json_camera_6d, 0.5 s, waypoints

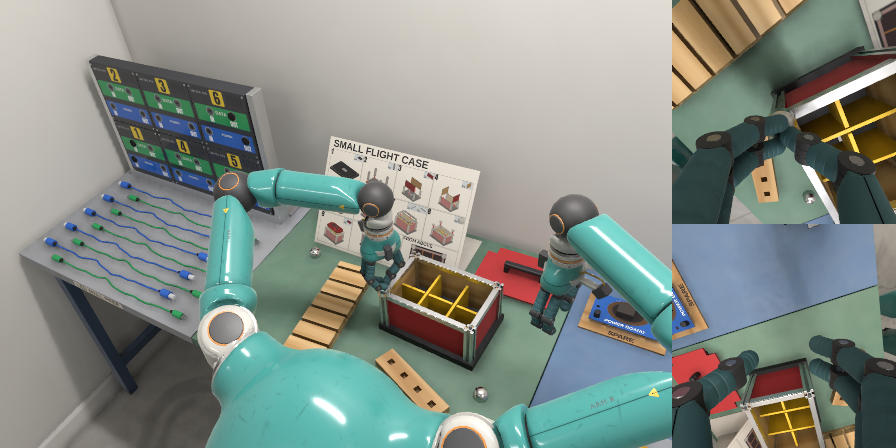R 401 165 1085, 12 75 65, -73 51 -46, 45, tips 0 -32 145, 12 30 146, -12 30 147. L 107 127 1320, 13 75 65, 90 -36 24, 0, tips 0 5 142, 12 -5 144, -12 -6 143. Base. Camera 1124, -12 -75 -65
{"right": {"position": [0.401, 0.165, 1.085], "rotation": [0.678, 0.414, -0.607, -0.725, 0.510, -0.462], "gripper": 0.045, "thumb": [0.000, -0.032, 0.145], "index": [0.012, 0.030, 0.146], "middle": [-0.012, 0.030, 0.147]}, "left": {"position": [0.107, 0.127, 1.320], "rotation": [-0.414, -0.557, 0.720, 0.901, -0.360, 0.240], "gripper": 0.000, "thumb": [0.000, 0.005, 0.142], "index": [0.012, -0.005, 0.144], "middle": [-0.012, -0.006, 0.143]}, "base": [0.000, 0.000, 0.000]}

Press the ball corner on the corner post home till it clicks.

{"right": {"position": [0.402, 0.165, 1.086], "rotation": [0.678, 0.414, -0.607, -0.725, 0.509, -0.463], "gripper": 0.045, "thumb": [0.000, -0.031, 0.145], "index": [0.012, 0.031, 0.146], "middle": [-0.012, 0.030, 0.147]}, "left": {"position": [0.111, 0.140, 1.332], "rotation": [-0.415, -0.558, 0.719, 0.902, -0.356, 0.245], "gripper": 0.012, "thumb": [0.000, 0.013, 0.146], "index": [0.012, -0.018, 0.150], "middle": [-0.012, -0.017, 0.150]}, "base": [0.000, 0.000, 0.000]}
